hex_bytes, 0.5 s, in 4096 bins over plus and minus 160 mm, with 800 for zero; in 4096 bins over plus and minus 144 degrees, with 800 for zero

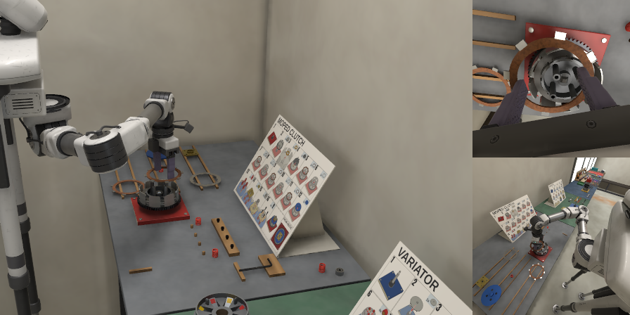R -205 780 1670, 1 100 0, 61 -1 -79, 68. Base. Camera 903, 1 40 92, 100 -3 0

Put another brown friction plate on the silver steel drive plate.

6C98A28A78017FF7F45BC800800800
